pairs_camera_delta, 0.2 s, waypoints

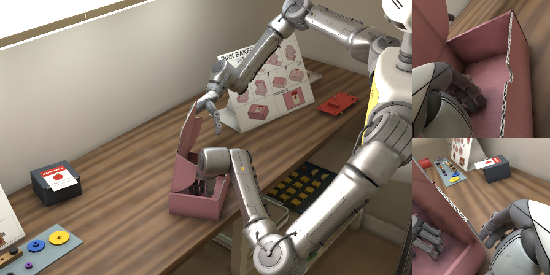R -1 -15 1845, 21 95 -24, -98 19 -11, 66, tips 12 11 134, 24 94 136, 7 91 136, -11 91 131. L -7 183 1720, -2 85 52, 34 50 -80, 60, tips 12 -13 133, 25 -90 135, 7 -88 135, -11 -91 131. Base. Camera 1063, 2 -86 -52

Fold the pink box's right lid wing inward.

R: position x=+0 y=+1 z=+0 rotation rx=-0.1 ry=-0.2 rz=-0.2 grip=-3 thumb thumb_x=+0 thumb_y=+0 thumb_z=+0 index index_x=+1 index_y=-7 index_z=+0 middle middle_x=+0 middle_y=+0 middle_z=+0 ring ring_x=+0 ring_y=+0 ring_z=+0 | L: position x=+1 y=+11 z=+3 rotation rx=-0.3 ry=+0.2 rz=-0.3 grip=+1 thumb thumb_x=+0 thumb_y=+0 thumb_z=+1 index index_x=+0 index_y=+1 index_z=+0 middle middle_x=+0 middle_y=-2 middle_z=+0 ring ring_x=+0 ring_y=+0 ring_z=+0 | base forward=+0 left=+0 turn_left=+0.0
